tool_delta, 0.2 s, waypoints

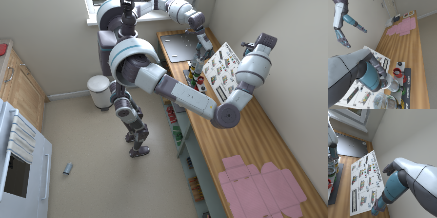R 576 783 927, 1 100 0, 34 0 94, 119, tips 21 -14 152, 30 130 154, 6 130 155. L 333 879 1053, 0 100 -1, -77 1 63, 8, tips 22 -37 153, 30 -64 155, 6 -66 153. Base. Camera 2012, 6 83 56, 100 -7 0

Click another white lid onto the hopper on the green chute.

Rt500500500i500500500 L500499503500500499492t502491498i499508497m500501500 B500500500
